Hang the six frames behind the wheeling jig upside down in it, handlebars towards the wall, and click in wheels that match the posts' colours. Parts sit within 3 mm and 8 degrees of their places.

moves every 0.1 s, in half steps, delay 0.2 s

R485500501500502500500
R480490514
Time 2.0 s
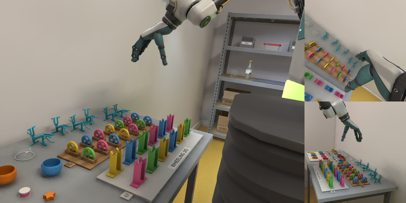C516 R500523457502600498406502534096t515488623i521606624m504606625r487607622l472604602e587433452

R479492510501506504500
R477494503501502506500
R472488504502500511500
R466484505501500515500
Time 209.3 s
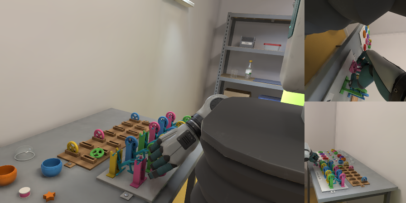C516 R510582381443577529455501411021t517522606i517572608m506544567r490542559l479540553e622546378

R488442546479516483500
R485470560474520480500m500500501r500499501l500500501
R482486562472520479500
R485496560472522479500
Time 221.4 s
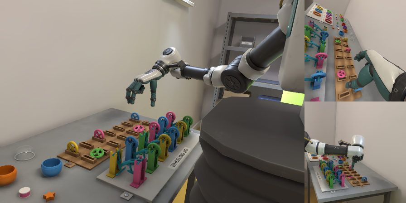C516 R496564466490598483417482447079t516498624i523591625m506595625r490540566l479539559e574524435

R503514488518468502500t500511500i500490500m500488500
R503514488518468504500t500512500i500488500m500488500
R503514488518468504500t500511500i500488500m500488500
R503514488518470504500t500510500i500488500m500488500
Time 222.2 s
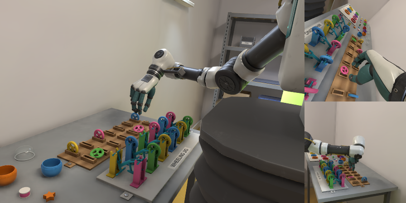C516 R497571463489599502446496416027t515524625i523566626m506567626r490540566l479539559e569525433

Rt500502499i500499499m500498499r500501500l501500500
R501498496502496500500t501507499i500497499m500497499r500500499l500500499
Rt501509498i500497499m500496499r500500497l501500497
hold
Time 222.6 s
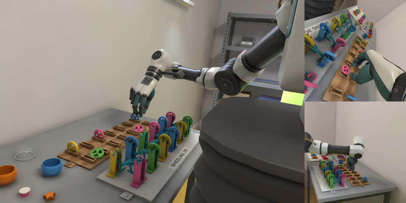C516 R497573462488599506455500411020t515528624i523563625m506564625r490540566l479539559e568526432

Rt499497501i500503501m500502501r500500501l500500502
Rm500503501l500500503
hold
hold
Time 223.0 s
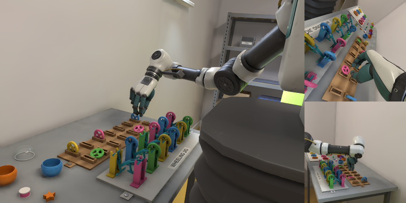C516 R497573462488599506455500411014t516533623i523562625m506563625r490540564l479539558e568526432

Rt500498501i500503501
Rt500490502i500513502m500494496
Rt499477502i497523502m499482477
Rt500469500i495533499m500480461
Rt500469497i494526497m500488458
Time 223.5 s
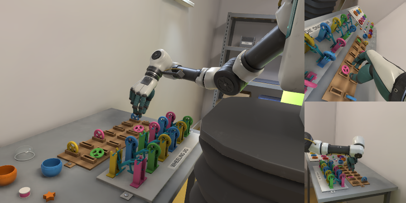C516 R497573462488599506455500411027t515524625i523572627m506560622r490540566l479539559e568526432

Rt501480497i495515497m501499474
Ri496508498m501500488
Rt500496499m500500496
Rm500499498
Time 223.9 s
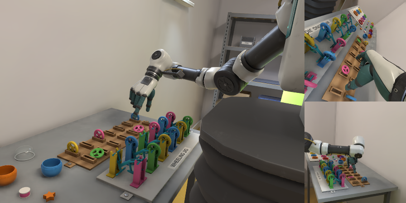C516 R497573462488599506455500411068t515490624i517602625m506545577r490540566l479539559e568526432

hold
hold
hold
Ri500502499
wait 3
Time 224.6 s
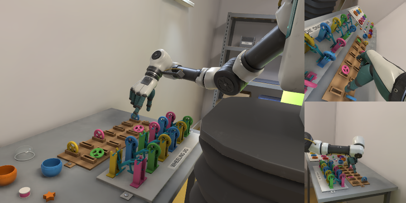C516 R497573462488599506455500411070t515488623i515603625m506544575r490540566l479539559e568526432

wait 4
R500496498497510495500t500511501i500494500
R498496498494520490500t500516500i500489500
R497496495493530486500t500515498
R497496495491532484500t500511493i500489491
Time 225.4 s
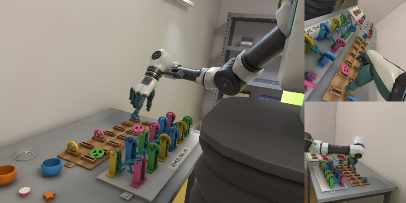C516 R497573462489599506454500411067t515490624i515601625m506544575r490540566l479539559e568526432

R497496495491534484500t500511486i500488484
R497494497489534483500t501509494i500494496m500500499
R498496498489534485500t500506498i500496499m500500497r500500498l500501498
R498496498487534485500t500502495i500499495m501500500r500500501l500501500
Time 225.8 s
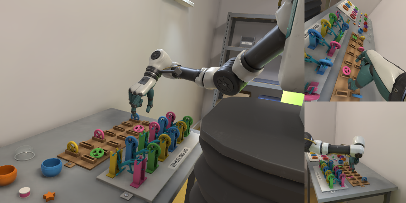C516 R497573462500600501436501423038t515509617i515582618m506544575r490540566l479539559e567526432

R498496498487534487500t500502495i501498496m501500500r499500500
R498496498487534487500t500504495i501497498m500500498r500501498l500500499
R498496498486534489500t500498500i500501500m499500501r500500501l500499501
R498496498484534488500t500500501i500498498m499500500r500500499l500499500
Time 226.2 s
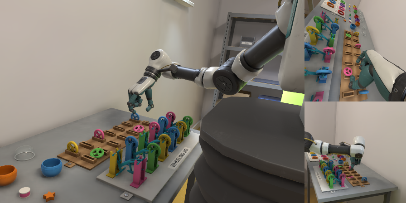C516 R496573462510599491421502439030t516516610i515579612m507544574r490540566l479540559e567525432

R500496498484534490500t499497501i499503500m500500502r500500502
R500498500484534490500t500502500i500499500m500500499r500500499l501500499
R500498500483534492500t500499500i500501500m500500501r500500501l501500500
R500498498483534492500t500502499i500497498m500500499r500500499l501501499
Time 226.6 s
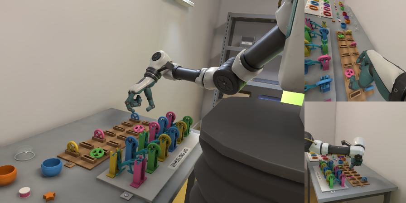C516 R496573461514597478409504459030t515515610i516578612m506544573r490540565l478539559e567525433

R501498496483534494500t500504499i500496498m500500497r500500497l500500497
R501498496480534496500l501500497
R502496498480534496500m500500497r500500497l501500497
R502498498480532496500t500495500i500505500m500500503r500500503l500500503
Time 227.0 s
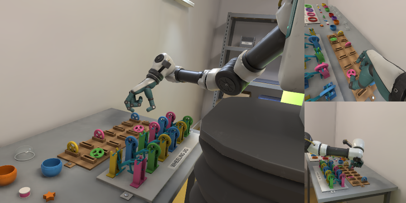C516 R496573461512592464402505480028t515517610i516576611m506544573r490540564l479539558e569526433

R502498498482532498500t500497500i500502500m500500503r500500503l500500503
R503498497482534500500t500501500i500499499m500500499r500501500l500501500
R505498497481534502500t500498499i500502499m500500502r500500502l500500501
R503498497481534502500m500500502
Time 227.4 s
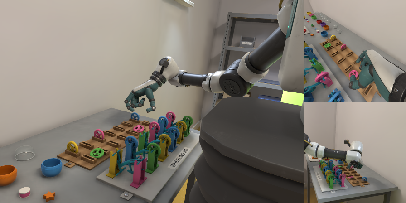C516 R496573460505586450400506502029t515516609i516578610m506543573r490540565l479539558e573527432

R503498497481534504500r500500502
R503500497481532504500l500500501
R505506497483530504500
R503516497485526503500
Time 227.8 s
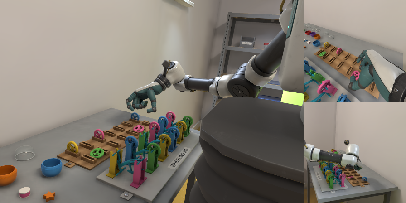C516 R496573460491579440403507524031t515515609i516579609m506544574r490540566l479539559e580529431

R501534496491516502500
R499548496
R499538496
R500518498
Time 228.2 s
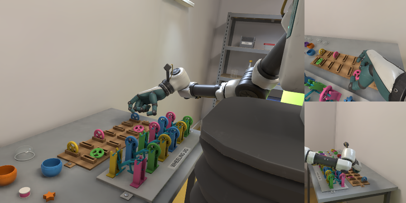C516 R496575460479573435408508539032t515514608i516580609m506544574r490540566l479539559e584532429

R500504498
hold
hold
hold
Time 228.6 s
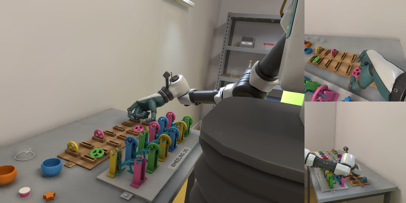C516 R496582460478572435409508540032t515514608i516580609m506544574r490540566l479539559e582533427

R501512496
R501526496
R499536496
R497534497
R498526498
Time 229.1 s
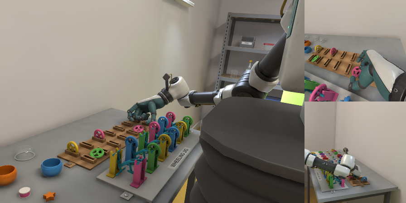C516 R496585459478572435409508540032t515514608i516580609m506544574r490540566l479539559e581534427

R501518496
R501510496
R501508496500500500500
hold
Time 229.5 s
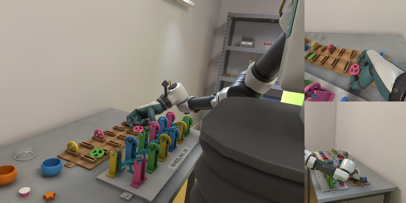C516 R495590460478572435409508540032t515514608i516580609m506544574r490540566l479539559e577534426

hold
hold
R501478496
R501448496l500500501
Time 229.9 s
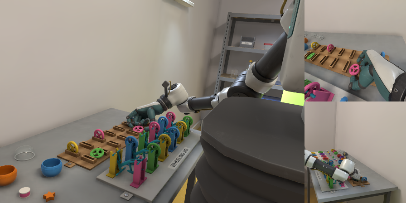C516 R495590460477573436409506540032t515514608i516580609m506543574r490540566l479539559e577534426

R500420498
R501412496
R501416496
R501428496
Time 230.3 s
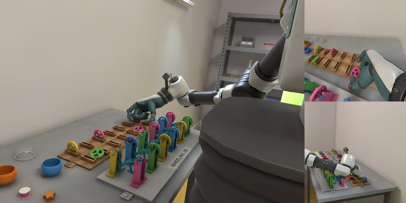C516 R495581460478573435409507540032t515514608i516580609m506544574r490540566l479539560e581533427

R500456498
hold
R500496498
hold
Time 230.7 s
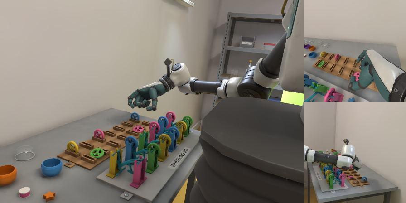C516 R495570459478573435409508540032t515514608i516580609m506544574r490540566l479539560e586530430

hold
Rt500500501i499501502
Rt501496507i498506509
Rt502487514i498517514
Rt500479514i500524511
Rt499478507i502517505
Rt500487501i502504501
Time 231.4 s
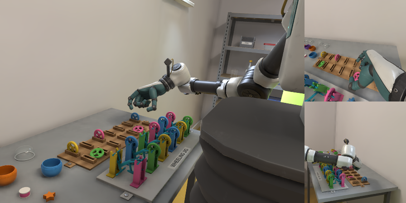C516 R495570460478572435409508540041t516510616i514588619m506544574r490540566l479539560e586530430

Rt499495499i501501500
Rt499498500
hold
hold
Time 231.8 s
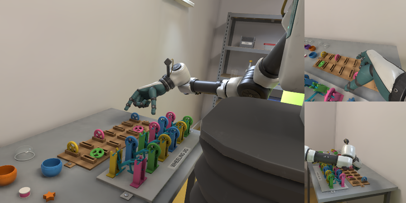C516 R495570460478572435409508540069t516489623i515603624m506544574r490540566l479539560e586530430

R499480494502504500500t500511501i500489501
R498464491503506503500
R499454487505508503500t500514501i500487501
R499458487505508503500t500512500i500487500
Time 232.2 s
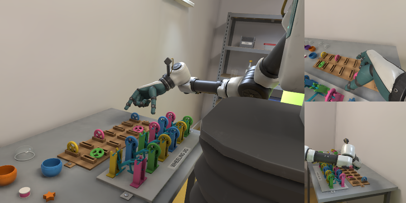C516 R495568459477573435409507541062t515494624i515599625m506544574r490540566l479539560e587530430

R500470490t500512500i500486500
Rt500502500i500498500
Rt500507500i500495500m500500499r500500499l500500499
Rt500504500m501500500r499500500
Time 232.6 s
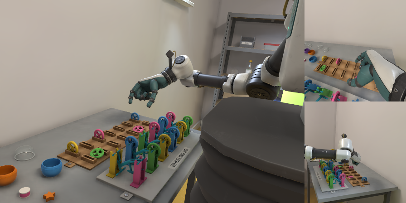C516 R495562458473574439411504545039t515509624i515583625m506544574r490540566l479539560e593528431

Rt500503500m501500500
Rt500499500i500499500m500500501r500500501
R500496498t500503500i500495500m499500499r501500500
R500496502t500501500i500499500m499500500 B500501500
R499496504t500506500i500494500m500500499r500500499 B499503499
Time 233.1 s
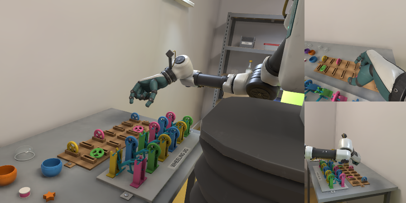C516 R495562458473574439411504545035t515512625i515580625m507544574r490540566l479539559e593528431

R499498506t500501500i500502500m500500501r499500500l500500501 B499505498
R499496506 B499507497
R497496512 B499509496
R497496516500498500500 B498511495
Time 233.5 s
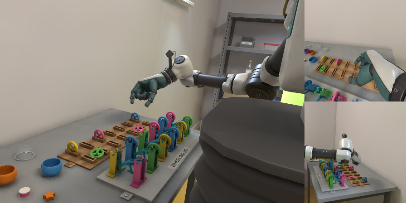C516 R495562458472574439411504545029t515515625i515576625m506544574r490540565l479539559e592528430

R498496518 B498512495
R500496520500498500500 B497513495
R497496522500498500500 B497514494
R497498522500496500500 B497515494
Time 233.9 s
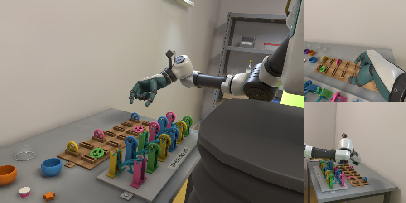C516 R494562458472574438411505546032t515514625i515579625m506544575r490540566l478539560e589527427

R497496522 B498516493
R497496524 B497516493
R496496526502498500500 B497516493
R497496524502496500500 B497516494
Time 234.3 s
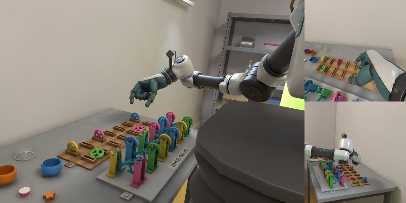C516 R495562458472574438411504545032t515514625i515579625m506544575r490540566l478539560e584526421

R497496522 B498515494
R497496522500498500500 B498514494
R497498522500498500500 B498513494
R498496518 B498512495
